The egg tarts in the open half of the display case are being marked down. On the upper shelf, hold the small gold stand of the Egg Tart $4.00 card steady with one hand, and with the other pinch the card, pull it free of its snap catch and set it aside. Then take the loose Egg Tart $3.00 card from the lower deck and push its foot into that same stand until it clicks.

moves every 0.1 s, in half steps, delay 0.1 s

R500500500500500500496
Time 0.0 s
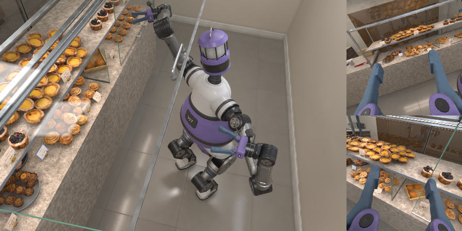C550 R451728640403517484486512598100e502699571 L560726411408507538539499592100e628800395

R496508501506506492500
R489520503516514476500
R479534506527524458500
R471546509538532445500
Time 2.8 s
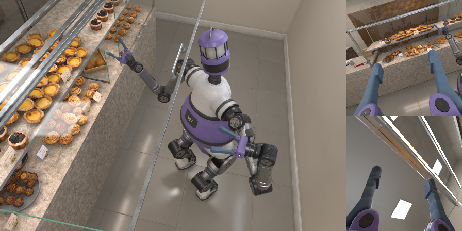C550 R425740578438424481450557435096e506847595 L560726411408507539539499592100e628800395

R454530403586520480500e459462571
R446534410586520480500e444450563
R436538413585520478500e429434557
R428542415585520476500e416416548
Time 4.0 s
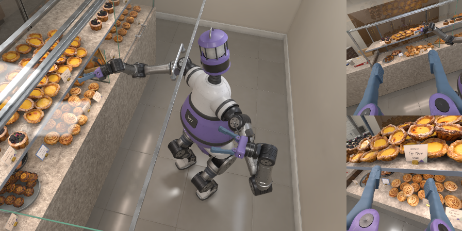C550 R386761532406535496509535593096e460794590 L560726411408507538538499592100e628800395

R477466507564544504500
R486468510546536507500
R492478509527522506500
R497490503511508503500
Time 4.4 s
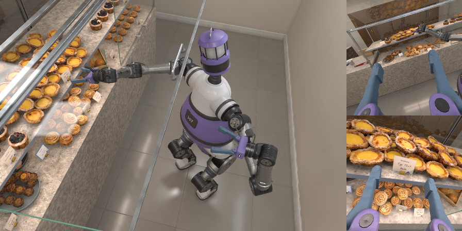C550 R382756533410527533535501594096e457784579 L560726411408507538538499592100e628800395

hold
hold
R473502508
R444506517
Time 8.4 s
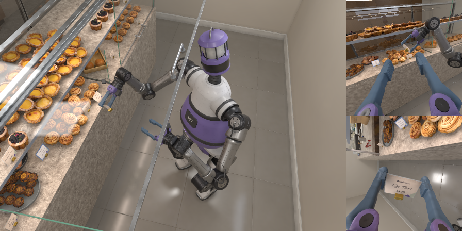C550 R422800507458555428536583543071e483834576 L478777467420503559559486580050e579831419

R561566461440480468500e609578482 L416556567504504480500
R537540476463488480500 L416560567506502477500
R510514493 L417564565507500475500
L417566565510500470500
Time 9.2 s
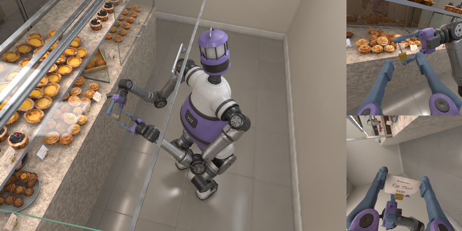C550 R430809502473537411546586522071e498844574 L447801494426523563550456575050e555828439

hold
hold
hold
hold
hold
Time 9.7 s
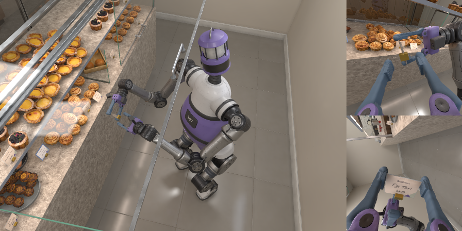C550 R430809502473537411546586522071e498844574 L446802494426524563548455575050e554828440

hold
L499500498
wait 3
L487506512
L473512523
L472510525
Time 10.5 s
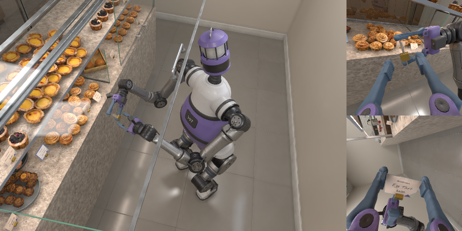C550 R430809502472537411546586522071e498844574 L444803496426524563548455575050e552827442

L477508520
L481506518
L480506517500498500460
L488504510500500500460
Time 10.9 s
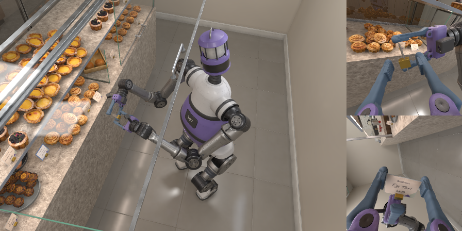C550 R430809502473537411546586522071e498844574 L438805500426524563548455575050e549825446

L497502503500500500460e498502509
L500500500500500500468
hold
hold
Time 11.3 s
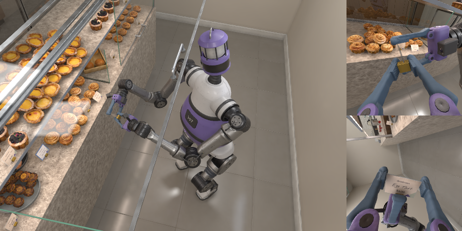C550 R430809502472537411546586522071e498844574 L437805501426524563548455575015e548825447

hold
hold
R481506512
R461514522
R449520530
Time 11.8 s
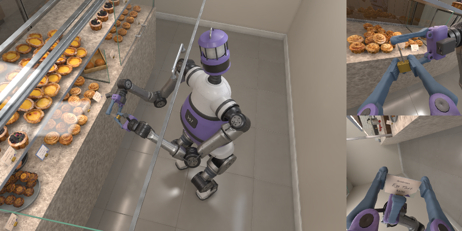C550 R428810503475536410545586522071e497844575 L436806502426524562548455575015e548825447

R442524543504506499500
R452526569516504499500e476486537 L514492490
R479524584528498504500e474484554
R491524603537494505500e474478573
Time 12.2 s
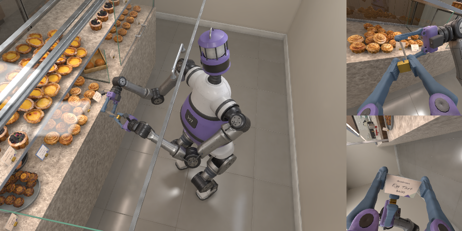C550 R419815517473546415544584531071e493841583 L438805501426524563548455575015e549826447

R496524612541492504500e474474581
R497522614543492504500e478470580
R497522614543494504500e484468578
R497524614543494504500e490458593
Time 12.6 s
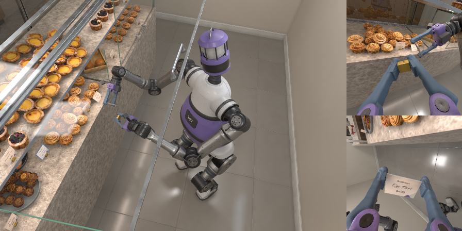C550 R419820542475569432539571559071e488835601 L437805501426524563548455575015e548825447

R497524616543492506500e497446607
R497522616543492506500e503436614
R497522616543494504500e508436602
R497522616543494504500e514430594
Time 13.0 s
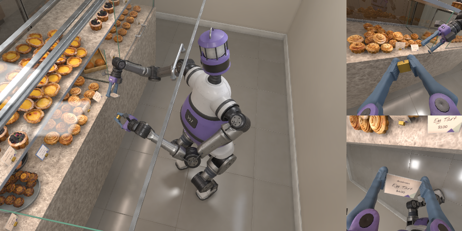C550 R418825567475587457533549581071e489822624 L437805501426524563548455575015e548826447

R497520614543492504500e517434578
R497520616543492506500e522448560
R497520607541494504500e522464544
R497512566526498503500
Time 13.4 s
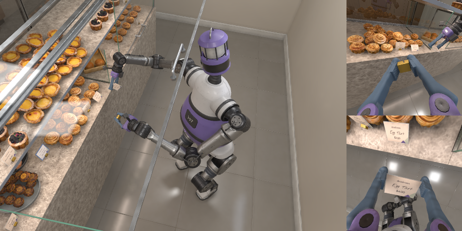C550 R418830592474595485527522594071e494811639 L437805501426524563548455575015e548825447

R498502521
hold
R501500498500500500500
hold
R500500500
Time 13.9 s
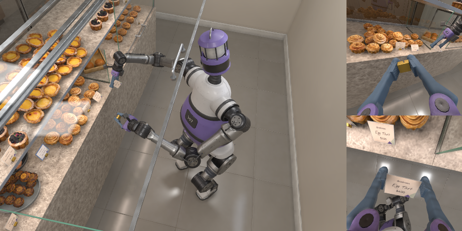C550 R417830595473596489527518595071e494810640 L437805501426524563548455575015e548825447

R483512505504498501500
R453532516511496503500
R432544523516496506500
R426546524519496507500
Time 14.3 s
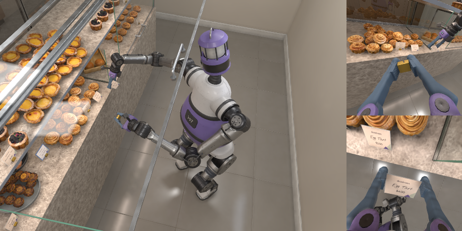C550 R409836598472596495524512596071e490807638 L437805501426524562548455575015e548825447

R430546523519494507500
R437544519517494507500
R452542513512498505500
R473534506505500503500
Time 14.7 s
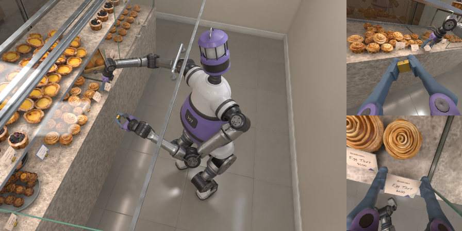C550 R395846602469595506521501598071e484808631 L437805501426524562548455575015e548825447

R488524502501500502512
hold
R500502500
hold
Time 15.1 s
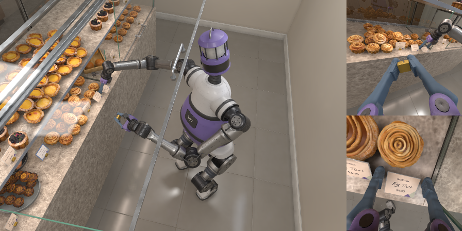C550 R394849602468595506521501598083e484809630 L437805501426524563548455575015e548825447

hold
hold
hold
R506472498
R510446491501500502511
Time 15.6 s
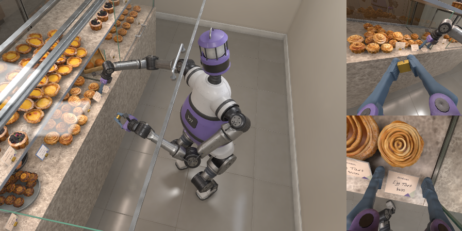C550 R394848602468595506521500598083e484809631 L437805501426524563548455575015e548825447

R507444469503500511500e498496501
R501460448504500522500
R496474430506500527500
R493480421507500531500
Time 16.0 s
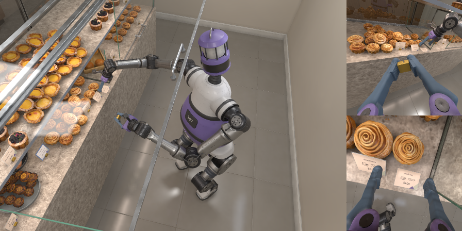C550 R395837594458590509521500598094e483809630 L437805501426524563548455575015e548825447

R492478417506500534500
R493482421505500532500
R496488451504500520500
hold
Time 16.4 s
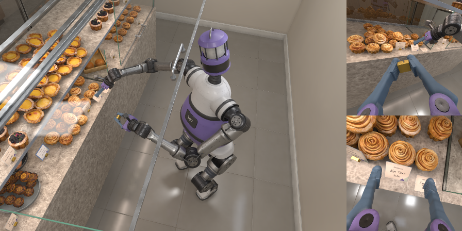C550 R393833577438577513521500598094e482814624 L437805501426524563548455575015e548825447

hold
L500500500
hold
hold
hold
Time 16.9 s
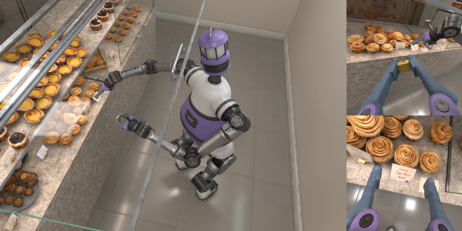C550 R393833577437577513521500598094e482814624 L437805501426524563548455575015e548825447

R499502502
hold
hold
hold
R484522503
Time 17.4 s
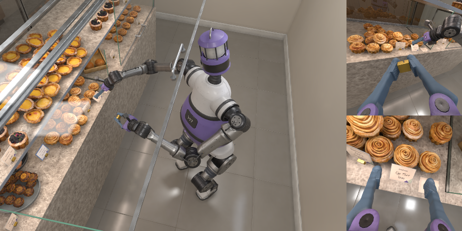C550 R393833577437577513521500598094e482814624 L437805501426524563548455575015e548825447

R469544507499500498500
R469546507
R475534506
R480526504e500512485
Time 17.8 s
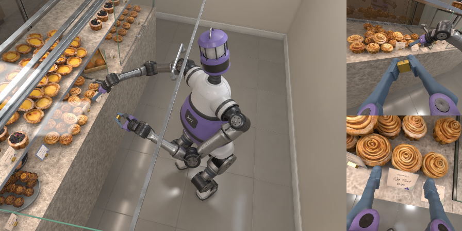C550 R387842578438577513521500598094e481816621 L437805501426524563548455575015e548825447

R482522503500500500460
R489514503500500500460
R496504501500500500460
R500500500500500500460
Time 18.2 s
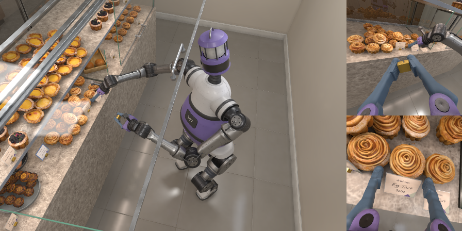C550 R384845579438578513521500598072e481817619 L437805501426524563548455575015e549825447

R502500499500500500490
R500500500500500500490
R500500500500500500490
R500500500
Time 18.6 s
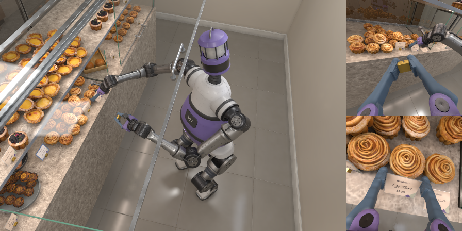C550 R384845579438578513521500598071e481817619 L437805501426524563548455575015e549825447

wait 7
R500498500
hold
hold
hold
R511480497
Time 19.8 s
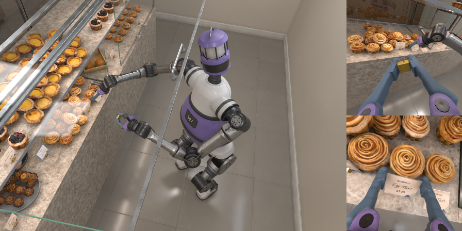C550 R384845579438578513521500598071e481817620 L437805501426524563548455575015e548825447

R527460494498500501500
R547448490491500498500
R564444483484500494500
R572440470479500492500
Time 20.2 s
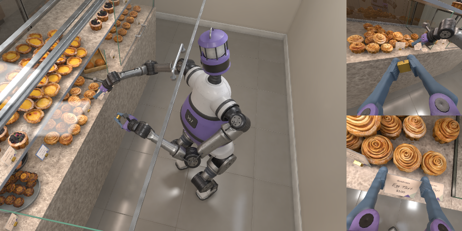C550 R394834576439579508521506598072e483814625 L437805501426524563548455575015e549825447

R574444455474500489500e508504506
R561456431457500484500e503522482
R544468411442500480500e499536463
R531476395437498477500e496544447
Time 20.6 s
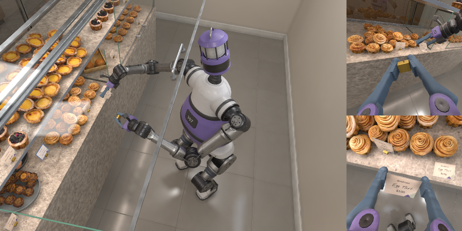C550 R407824562448583483523534591071e484818623 L437805501426524563548455575015e549825447

R525478384435498480500e495546435
R525476382435500480500e499548429
R523476384435500480500e507550427
R523476382435498480500e515548424
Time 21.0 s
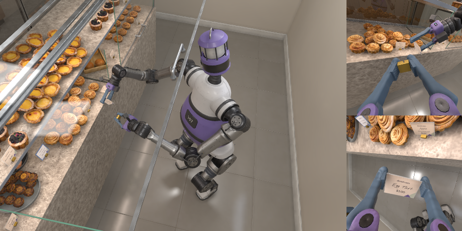C550 R413819537461573443531568566071e484828607 L437805501426524563548455575015e548826447

R523476384437498479500e522548420
R527474387437500479500e531548417
R529472395440500481500e537546422
R531476422459500487500e531532443
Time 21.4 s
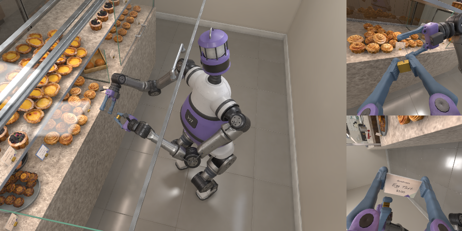C550 R419813512471544415543585529071e490839590 L437805501426524563548455575015e548825447

R535482450482500495500e521518466
R542482466
R541484475
R526490488500500500500
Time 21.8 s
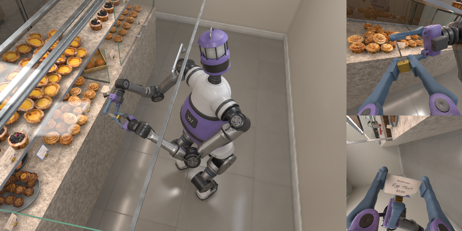C550 R427809503471537412545586522071e493841585 L437805501426524563548455575015e548825447

hold
R500500500
hold
hold
R500500500
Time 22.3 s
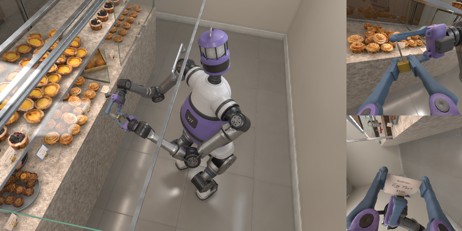C550 R428809503472537412545586522071e494842584 L437805501426524563548455575015e548825447

R501500498
R503498495
R505496496
R505496496
R507498496
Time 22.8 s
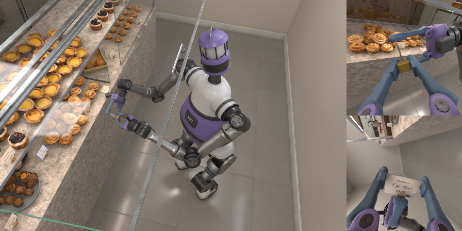C550 R429808502471537412545586522071e494842584 L438805501426524563548455575015e549825447

R507498496
hold
hold
R502500499
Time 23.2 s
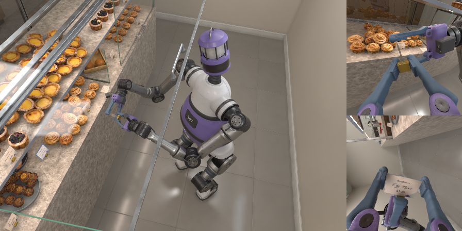C550 R429808502471537412545587522071e494842584 L438805501426524563548455575015e549825446

R497502503
hold
hold
hold
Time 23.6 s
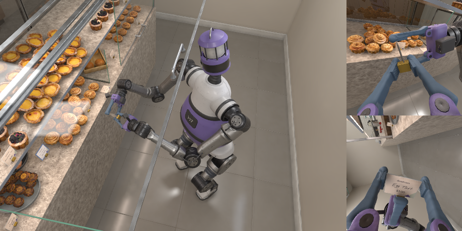C550 R428809502472537412545586522071e494842584 L437805501426524563548455575015e548825447

R499500498
hold
R501500498
R503498497
R505498496
R506498498
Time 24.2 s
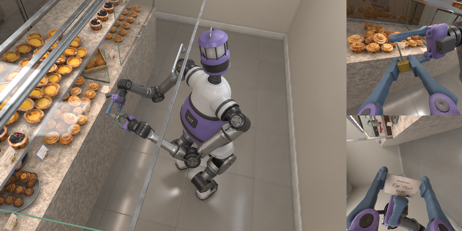C550 R429808502472537412545586522071e494842584 L437805501426524563548455575015e548825447

hold
hold
hold
R499500498500498500500
R502500499
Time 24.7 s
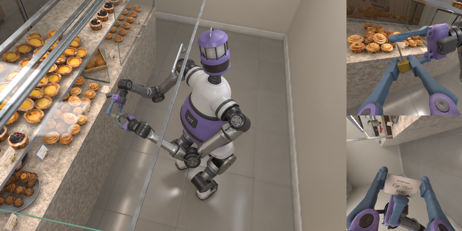C550 R430808501472537411545586522071e494842584 L437805501426524563548455575015e548825447

R504504499
R504506501
R504506501
R502504501
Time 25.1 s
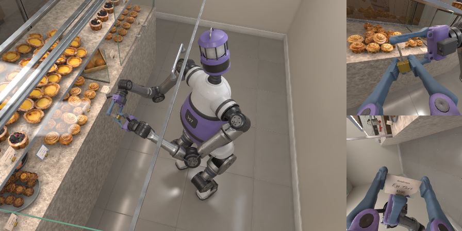C550 R430809502472537411545586522071e495842585 L437806501426524563548455575015e549825447

R500502500
R496502501
R491502505
R489504505
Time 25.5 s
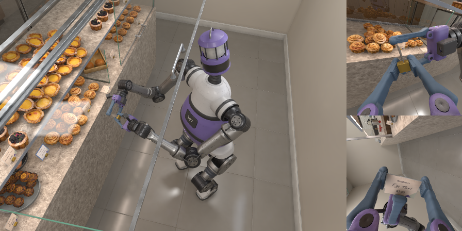C550 R430809502473537411545586522071e494842585 L437806501426524563548455575015e548825447

hold
hold
R495502504
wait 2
R498500501
R501498498 L504496499500500500535
L504498499
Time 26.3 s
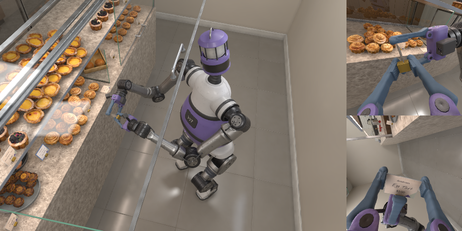C550 R430809502473537411545586522071e494842585 L437806501426524563548455575015e548825447

hold
R500500500
hold
hold
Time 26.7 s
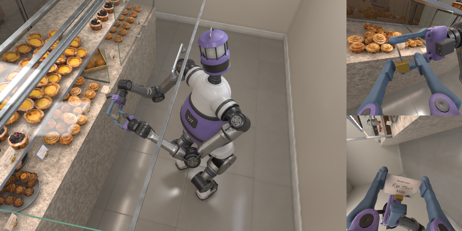C550 R430809502472537411545586522071e494842585 L438805501426524563548455575050e549825447

R500500500
hold
hold
R475506514e496498499 L514494485
R450508528502502501500 L531488472
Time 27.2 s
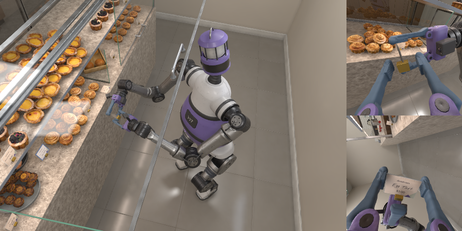C550 R428810503472537411545586522071e494842585 L439805500426524562548455575050e549826446

R443486532522508512500 L538488468
R446458535545514526500 L536488473
R449438538558520533500e416424513 L522492483
R450430540560522534500e419414502
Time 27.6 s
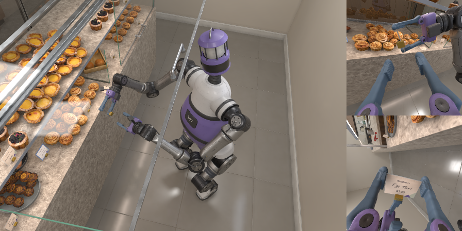C550 R416802510457555428534584543071e480830588 L446802494426524562548455575050e554828440

R450426540560522534500e424406496
R450424540560522534500e433404493 L500500500
R450424540563520535500e444406488
R450422540562520533500
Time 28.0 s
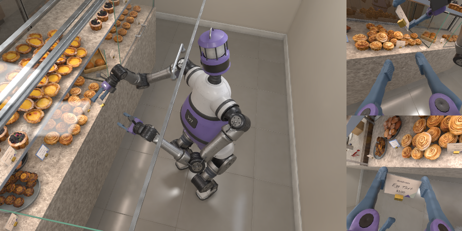C550 R404786519432565467524563574071e465809586 L446803494426524562548455575050e554828440

R450422540560522534500
R451420540561520536500
R451420538561520536500
R451422538560520534500
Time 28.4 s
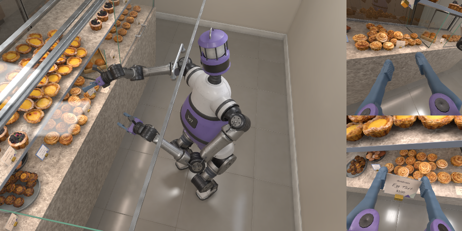C550 R393768528414551508526529592071e458791583 L446803494426524562548455575050e554828440

R448432537560520534500
R445444533554518532500
R443464526533510519500
R441480520511502507500
